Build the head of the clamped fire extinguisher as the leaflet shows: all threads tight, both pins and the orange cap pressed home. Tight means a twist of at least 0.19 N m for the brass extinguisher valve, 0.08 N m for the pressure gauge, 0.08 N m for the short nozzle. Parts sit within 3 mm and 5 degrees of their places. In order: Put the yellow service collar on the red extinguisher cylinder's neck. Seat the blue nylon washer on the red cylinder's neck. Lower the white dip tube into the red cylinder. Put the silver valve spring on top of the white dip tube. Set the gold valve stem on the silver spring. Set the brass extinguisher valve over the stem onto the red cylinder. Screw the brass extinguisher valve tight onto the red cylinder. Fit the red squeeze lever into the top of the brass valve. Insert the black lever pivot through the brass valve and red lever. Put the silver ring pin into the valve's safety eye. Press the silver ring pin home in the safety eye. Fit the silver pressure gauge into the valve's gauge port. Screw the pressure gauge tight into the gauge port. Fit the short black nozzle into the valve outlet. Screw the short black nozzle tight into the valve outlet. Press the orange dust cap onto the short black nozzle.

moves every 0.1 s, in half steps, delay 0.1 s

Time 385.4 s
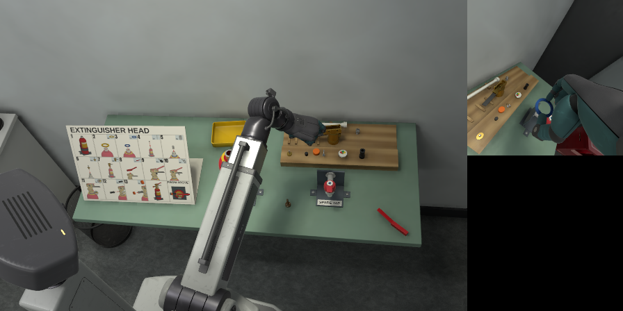C557 R509823466500599510600500494012t517524604i517570605m506533573r492528567l484531559e473780436

R377474482497510503500
R378482485497510503500
R377490490499510502500
R376500494500512503500
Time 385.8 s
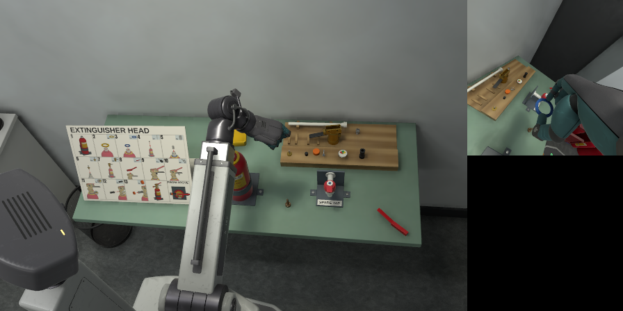C557 R483817461501600509599500487012t517524604i517570605m506533573r492528567l484531559e451775433

R378514498499512502500
R388526501499510502500
R421538502497508503500
R458544501497506503500
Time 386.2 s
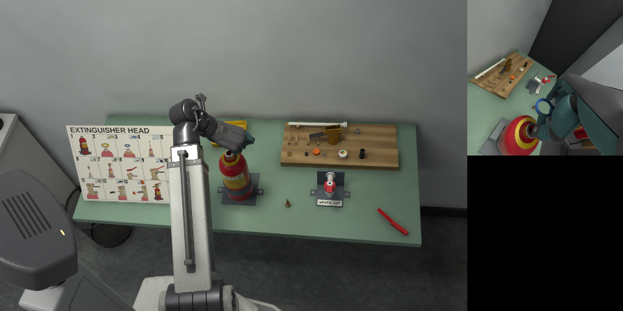C557 R457819460503599510598499478012t517524604i517570605m506533573r492528567l484531559e429777433

R485530503
hold
hold
R502500501
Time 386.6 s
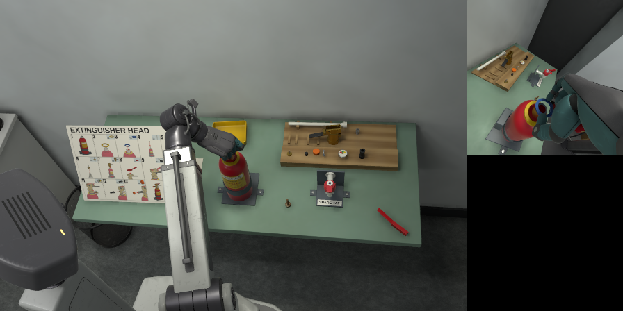C557 R451825460502600509597500476012t517524604i517570605m506533573r492528567l484531559e425782434

R502502501503502500500
R502504501507510495500
R503506500512518492500
R501506498513522490500
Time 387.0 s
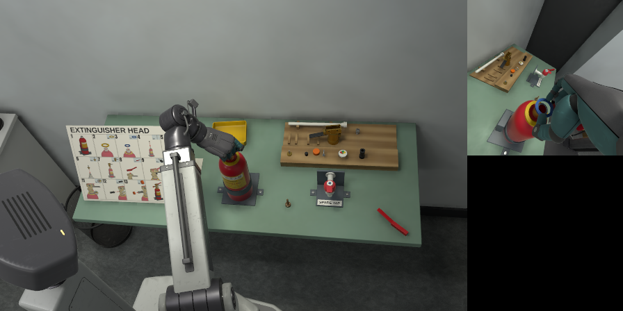C557 R451826460505599512596499471012t517524604i517570605m506533573r492528567l484531559e424783434

R501508498512522492500
R502516501508514494500
R502524501
R502528501
